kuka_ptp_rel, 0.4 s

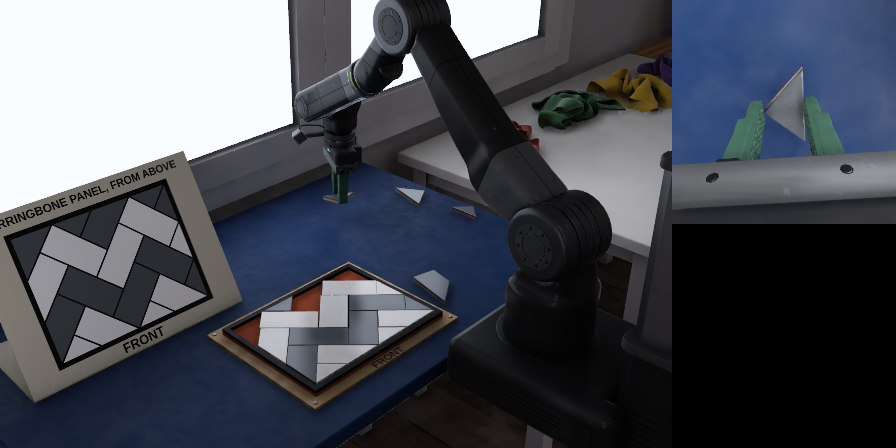R joints 6 59 61 0 59 -67, 681 -135 63, 1 0 -100, 87 -50 0, 34. Torso joints 492. Base. Camera -539 1053 903, 63 -61 -47, -70 -72 -1

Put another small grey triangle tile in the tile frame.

PTP_REL {A1 -6.32, A2 -8.85, A3 20.00, A4 -0.13, A5 -10.97, A6 29.24}
GRIP(29.2)
